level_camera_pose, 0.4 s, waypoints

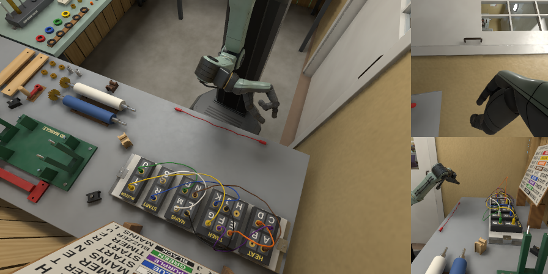R 233 644 368, 44 54 -71, 90 -31 31, 12, tips 20 34 148, 20 78 150, 8 52 89, -14 49 80. Base. Camera 852, 2 91 41, 100 -2 0
R558661342544554429590469531012t500500500i500500500m500500500r500500500 B500500500

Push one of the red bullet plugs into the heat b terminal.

R563697343553550432580497561012
